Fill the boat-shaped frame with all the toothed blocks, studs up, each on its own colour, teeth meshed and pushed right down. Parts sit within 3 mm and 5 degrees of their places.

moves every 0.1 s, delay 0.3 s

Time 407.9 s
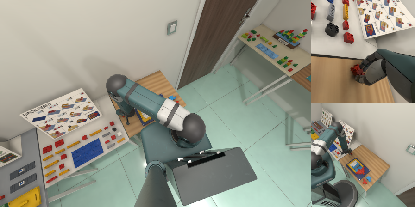C564 R427740341505598521403499525025t515525625i522566626m504566625e460600323

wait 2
Rt500504499i499497499
Rt500506499i499496499m500499500
R501500501499502500500t500503499i500498499m500499500
R501500501497505502500t500503500i500499500
R501500501497505502500i500499500
R501500500498503501500
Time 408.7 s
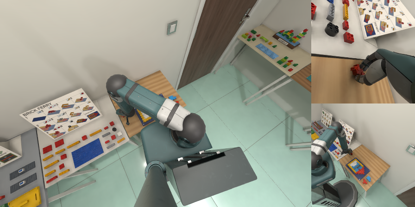C564 R428740341505598521403499526021t515529624i521565625m504567625e460600323

Rt500502500i500497500m500499500
Rt500503499
hold
Rt500501500i500499500
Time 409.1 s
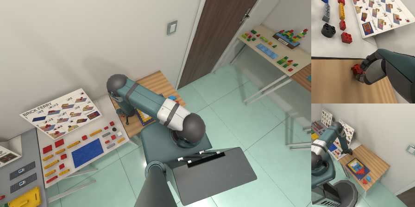C564 R428740342504598517405498531020t515530624i521565625m504566625e460600324

Rt500499500i500501500m500501500
Rt500497500i500503500m500503500
Rt500498500
Ri500501500m500501500
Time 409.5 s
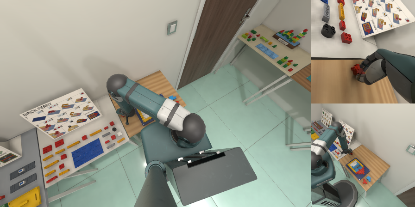C564 R428740342504598517405498531020t515530624i521565626m504566625e460600324

Rt500498500
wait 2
Rt501504500i500496500m500495501
Rt501505500
Ri500496500m500495501
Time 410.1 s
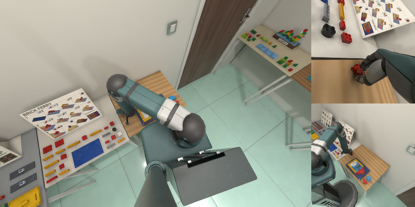C564 R428740342504598517405498531025t514527624i521567626m504568625e460600324

Rt501503500i500496500m500494499
Rt501505500i501496500m500494499
Rt501507500i501496500m500493499
R500500500t501510499i501496500m500493498
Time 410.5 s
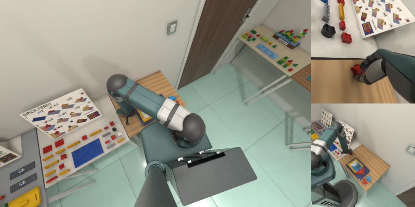C564 R428740342504598517405498531019t515529625i521564626m504563626e460600324

Rt501512498i500495500m500492497
Rt500510498m500491496
Rt500508498
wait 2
R502493501
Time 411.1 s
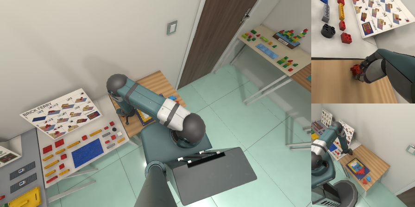C564 R428739342504598517405498531016t515529626i522562627m503560627e460599324

R505485502
R518479505500503500500
R533478508500506500500
R546482512500508500500
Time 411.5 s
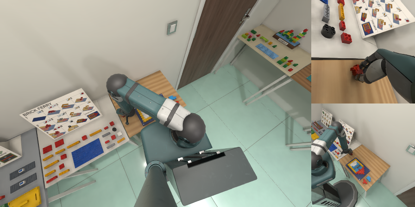C564 R428737342504598517405498531017t516528626i522561627m503559626e461596324

R553487515501510500500
R556492516500512500500
R558496516500513499500
R561498517500514499500
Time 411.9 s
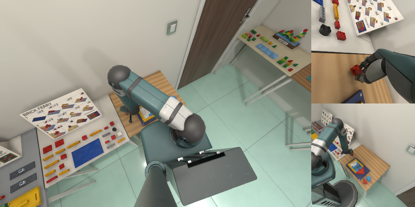C564 R443729345505598517408498540017t516528626i522561627m503559626e467589331

R563500517500515499500
R562502517500516499500
R560503517500517499500
R559505517500517499500
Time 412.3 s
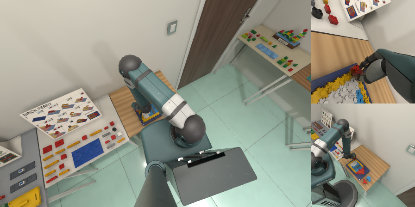C564 R468728351509598516418499557017t516528626i522561627m503559626e479589344

R556507516501517499500
R546506513501514499500
R533504509500510499500
R518502505500506499500
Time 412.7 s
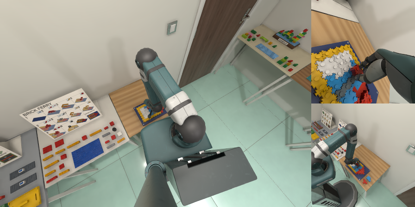C564 R492729358514598513434499575017t516528626i522561627m503559626e497593356

hold
R502500501
hold
hold
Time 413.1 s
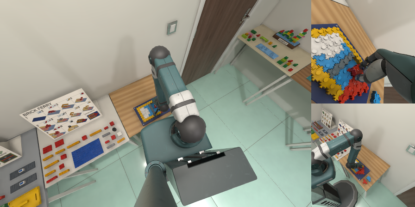C564 R503731361515598511445499583017t516528626i522561627m503559626e505595360

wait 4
R499504501
R498507502499499499500
R498506502
R499503501
